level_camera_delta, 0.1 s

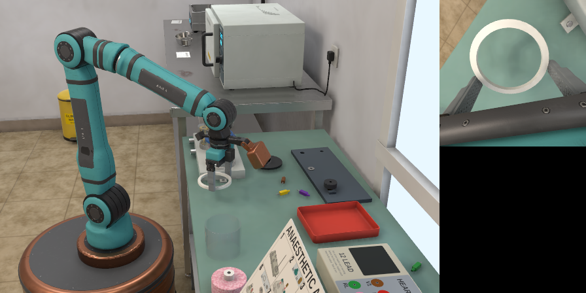R -6 778 1459, -1 100 0, 45 0 89, 106. Base. Camera 849, 0 41 91, 100 1 0

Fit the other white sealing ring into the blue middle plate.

R506438521502500504497 B500500500
